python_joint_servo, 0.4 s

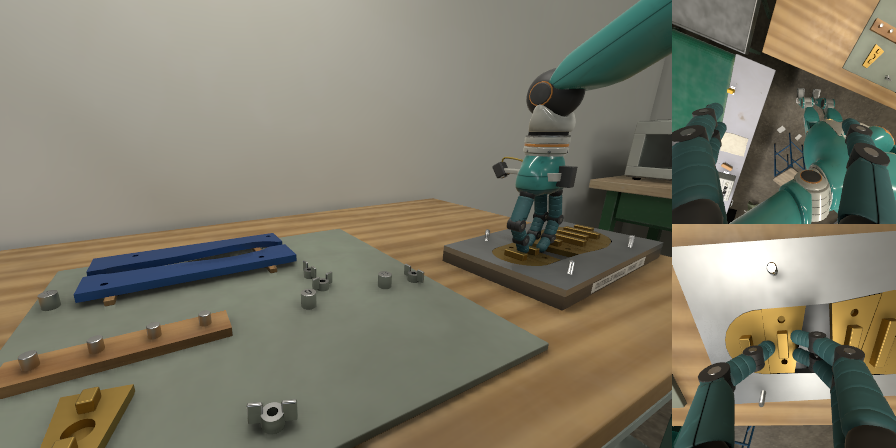R joints 28 111 -54 84 119 -58 86, 298 -664 886, 0 -1 -100, -26 -97 1, 17, tips 0 -18 144, 12 15 146, -12 17 146. L joints 170 87 -118 93 -48 116 -52, 327 330 1317, 0 0 -100, 0 -100 0, 126, tips 0 75 145, 12 -74 147, -12 -74 147. Torso joints 470. Base. Head -46 16. Camera 173 -67 1068, 67 -69 -28, -72 -70 0
right.servo_j([0.493, 1.943, -0.945, 1.459, 2.069, -1.016, 1.494])
right.gripper.move(0.017)
right.move_thumb(0.000, -0.018, 0.144)
right.move_index(0.012, 0.015, 0.146)
right.move_middle(-0.012, 0.017, 0.146)
left.servo_j([2.961, 1.515, -2.067, 1.628, -0.833, 2.016, -0.911])
left.gripper.move(0.126)
left.move_thumb(0.000, 0.075, 0.145)
left.move_index(0.012, -0.074, 0.147)
left.move_middle(-0.012, -0.074, 0.147)
torso.move(0.470)
base.move(0.000, 0.000, 0.000)
head.move(-0.799, 0.280)

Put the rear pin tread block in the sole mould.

right.servo_j([0.499, 1.974, -0.938, 1.468, 2.089, -1.037, 1.486])
right.gripper.move(0.020)
right.move_thumb(0.000, -0.018, 0.145)
right.move_index(0.012, 0.019, 0.146)
right.move_middle(-0.012, 0.018, 0.146)
